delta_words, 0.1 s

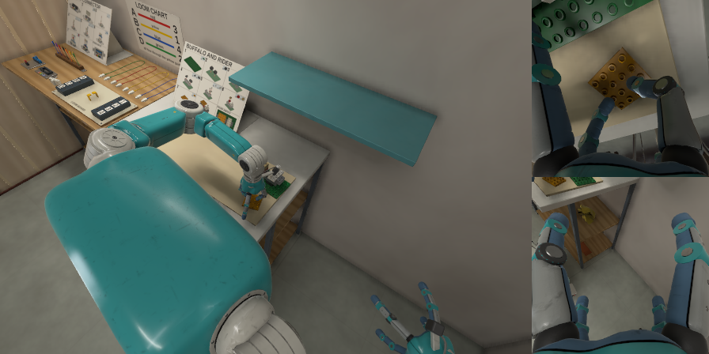R 332 598 140, -6 50 87, 89 42 -18, 126, tips 0 -73 123, 72 0 123, 0 72 123, -72 0 123. L 4 785 562, 2 100 7, 96 0 -29, 24, tips 0 18 123, 92 0 112, 0 -19 123, -95 0 110. Base. Camera 827, 5 76 64, 100 -7 0

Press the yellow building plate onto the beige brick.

R right 0 L down 3 near 1 close 9t500499500i504500496m500502500r499500499 B500500500
